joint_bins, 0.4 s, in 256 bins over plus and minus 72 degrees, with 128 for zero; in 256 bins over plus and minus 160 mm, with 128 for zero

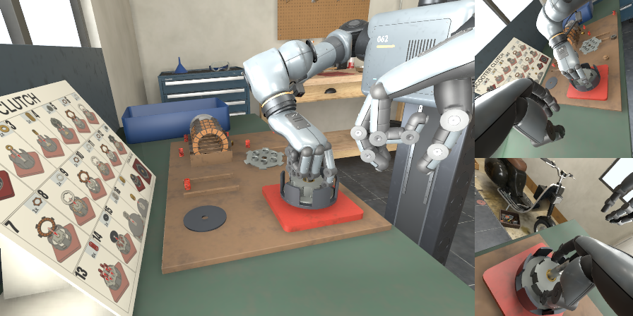R joints 69 12 -51 72 84 -73 -37, 558 169 67, -1 0 -100, -16 99 0, 33, tips 16 13 123, 26 79 125, 6 45 63, -14 43 56. L joints 36 77 -13 97 105 -81 -34, 571 355 185, 0 1 -100, -53 85 1, 26, tips 16 -26 124, 25 -68 125, 6 -68 125, -13 -40 66. Torso joints 580. Base. Camera 849 541 310, -35 -86 -38, -92 40 -6

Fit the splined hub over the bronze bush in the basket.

128 128 128 128 128 128 128 97 125 108 131 130 147 131 128 128 128 128 128 128 128 128 128 128 128 128 128 68 128 128 128 128 128 128 128 128 128 128 128 128 128 128 128 128
